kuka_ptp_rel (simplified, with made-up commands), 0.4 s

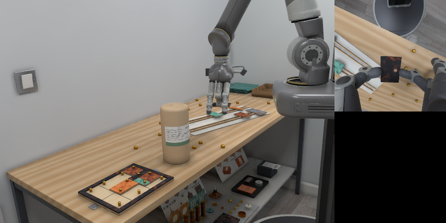R joints -4 8 -23 142 -4 35 -117, 365 -106 151, 0 -1 -100, 10 100 -1, 42, tips 0 -34 159, 30 110 168, 0 32 160, -30 111 168. Torso joints 714. Base. Camera 268 1203 510, 24 -93 -28, -97 -23 -5

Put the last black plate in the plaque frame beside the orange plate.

PTP_REL {A1 -10.04, A2 -6.88, A3 9.44, A4 -0.18, A5 -7.46, A6 7.46, A7 -0.21}
GRIP(26.9)
